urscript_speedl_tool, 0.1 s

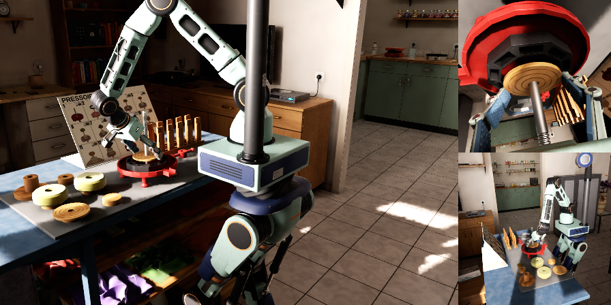R -292 460 1311, 29 77 57, -89 -1 46, 98. Base. Camera 1363, 0 33 94, 100 -1 0

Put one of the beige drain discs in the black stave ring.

speedl(in_tool([0.001, -0.004, 0.003, 0.00, 0.00, 0.00]), a=5)
rq_move(99)
set_base([0.000, 0.000, 0.00])
